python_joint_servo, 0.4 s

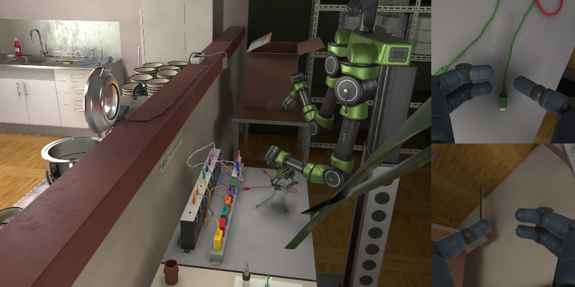R joints 62 11 121 -25 -98 -113, 300 -659 337, 37 -19 -91, 64 76 10, 29, tips 0 -23 130, 12 22 131, -12 22 131. L joints -37 -3 95 41 -107 50, 309 -72 91, 5 -27 -96, -98 -19 1, 25, tips 0 21 129, 12 -20 131, -12 -20 130. Torso joints 767. Base. Camera 362 1750 1097, 15 -91 -39, -99 -17 1
right.servo_j([1.082, 0.183, 2.119, -0.429, -1.708, -1.966])
right.gripper.move(0.029)
right.move_thumb(0.000, -0.023, 0.130)
right.move_index(0.012, 0.022, 0.131)
right.move_middle(-0.012, 0.022, 0.131)
left.servo_j([-0.651, -0.055, 1.660, 0.710, -1.873, 0.869])
left.gripper.move(0.025)
left.move_thumb(0.000, 0.021, 0.129)
left.move_index(0.012, -0.020, 0.131)
left.move_middle(-0.012, -0.020, 0.130)
torso.move(0.767)
base.move(0.000, 0.000, 0.000)

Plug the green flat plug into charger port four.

right.servo_j([1.081, 0.185, 2.116, -0.430, -1.707, -1.965])
right.gripper.move(0.028)
right.move_thumb(0.000, -0.024, 0.130)
left.servo_j([-0.656, -0.091, 1.543, 0.529, -1.879, 0.919])
